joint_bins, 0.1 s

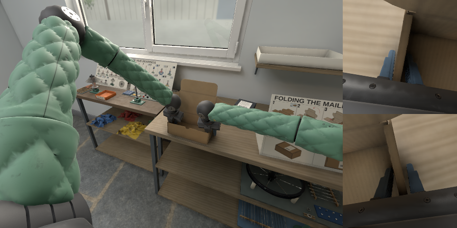R joints 87 0 -99 81 -118 83 -106, 814 267 783, 43 -9 -90, 17 -97 17, 27. L joints -48 132 16 110 71 -42 71, 775 501 784, 38 22 -90, 16 -97 -17, 20. Torso joints 542. Base. Camera 135 59 1324, 69 50 -52, 58 -81 0

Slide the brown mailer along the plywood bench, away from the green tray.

128 128 128 128 128 128 128 32 128 128 128 128 128 128 128 32 128 128 128 128
